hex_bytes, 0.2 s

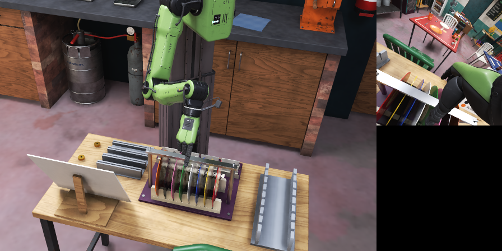R 48 935 1074, 5 99 10, -32 11 -94, 71, tips 15 -12 123, 15 104 124, 6 44 74, -10 40 66. Base. Camera 1956, 2 60 80, 100 -4 0

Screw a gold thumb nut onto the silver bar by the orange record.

8087E271880080080041B800800800800800800800800800800800800800800800
